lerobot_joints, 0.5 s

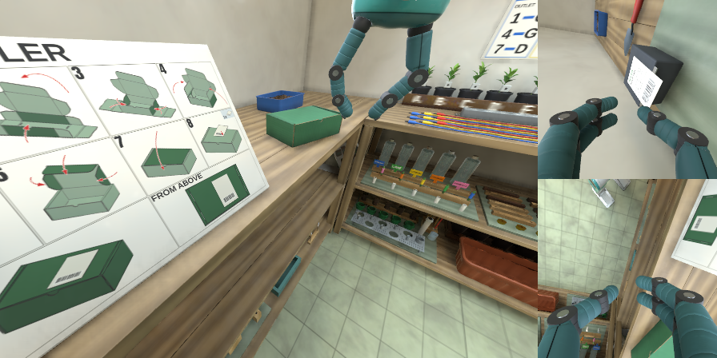R joints 102 83 -90 123 97 -75 11, 399 -255 190, 9 1 -100, 65 76 6, 22, tips 0 -20 145, 12 18 147, -12 19 147. L joints 60 63 -52 59 140 -35 -68, 698 342 162, 71 -57 -42, -33 25 -91, 24, tips 0 21 146, 12 -20 147, -12 -20 146. Torso joints 478. Base. Head -21 34. Camera 191 -32 250, 77 -30 -56, -36 -93 0
{"right_j1.pos": 102.2, "right_j2.pos": 82.7, "right_j3.pos": -89.5, "right_j4.pos": 123.4, "right_j5.pos": 97.1, "right_j6.pos": -74.6, "right_j7.pos": 11.4, "right_grip.pos": 17, "right_thumb_x.pos": 0.0, "right_thumb_y.pos": -19.8, "right_thumb_z.pos": 145.3, "right_index_x.pos": 11.5, "right_index_y.pos": 18.5, "right_index_z.pos": 146.8, "right_middle_x.pos": -11.5, "right_middle_y.pos": 19.2, "right_middle_z.pos": 146.9, "left_j1.pos": 60.0, "left_j2.pos": 63.4, "left_j3.pos": -52.0, "left_j4.pos": 59.3, "left_j5.pos": 140.2, "left_j6.pos": -34.7, "left_j7.pos": -68.2, "left_grip.pos": 19, "left_thumb_x.pos": 0.0, "left_thumb_y.pos": 21.1, "left_thumb_z.pos": 145.6, "left_index_x.pos": 11.5, "left_index_y.pos": -19.9, "left_index_z.pos": 146.8, "left_middle_x.pos": -11.5, "left_middle_y.pos": -19.7, "left_middle_z.pos": 146.3, "t1.pos": 478.2, "forward.pos": 0.0, "left.pos": 0.0, "turn_left.pos": 0.0, "pan.pos": -21.2, "tilt.pos": 34.2}

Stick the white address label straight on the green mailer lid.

{"right_j1.pos": 102.2, "right_j2.pos": 82.7, "right_j3.pos": -89.5, "right_j4.pos": 123.4, "right_j5.pos": 97.1, "right_j6.pos": -74.6, "right_j7.pos": 11.4, "right_grip.pos": 17, "right_thumb_x.pos": 0.0, "right_thumb_y.pos": -20.0, "right_thumb_z.pos": 145.8, "right_index_x.pos": 11.5, "right_index_y.pos": 18.6, "right_index_z.pos": 146.9, "right_middle_x.pos": -11.5, "right_middle_y.pos": 19.5, "right_middle_z.pos": 147.0, "left_j1.pos": 58.9, "left_j2.pos": 61.8, "left_j3.pos": -51.0, "left_j4.pos": 57.8, "left_j5.pos": 140.1, "left_j6.pos": -34.7, "left_j7.pos": -69.9, "left_grip.pos": 19, "left_thumb_x.pos": 0.0, "left_thumb_y.pos": 20.7, "left_thumb_z.pos": 145.6, "left_index_x.pos": 11.5, "left_index_y.pos": -20.0, "left_index_z.pos": 146.8, "left_middle_x.pos": -11.5, "left_middle_y.pos": -19.8, "left_middle_z.pos": 146.2, "t1.pos": 478.2, "forward.pos": 0.1, "left.pos": 0.0, "turn_left.pos": 0.0, "pan.pos": -21.2, "tilt.pos": 34.2}
